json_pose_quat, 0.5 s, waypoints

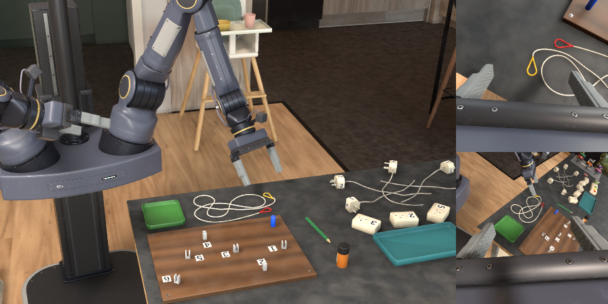R 465 -19 321, -22 87 -45, 81 42 41, 110. L 376 451 57, 59 18 -79, 29 -96 0, 110. Camera 1646 -183 849, -82 34 -45, 38 92 1
{"right": {"position": [0.465, -0.019, 0.321], "rotation": [0.326, -0.349, -0.776, -0.413], "gripper": 0.110}, "left": {"position": [0.376, 0.451, 0.057], "rotation": [0.049, -0.936, -0.138, -0.320], "gripper": 0.110}}

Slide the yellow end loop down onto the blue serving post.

{"right": {"position": [0.465, -0.018, 0.321], "rotation": [0.325, -0.348, -0.776, -0.413]}, "left": {"position": [0.378, 0.452, 0.047], "rotation": [0.048, -0.936, -0.136, -0.320], "gripper": 0.070}}
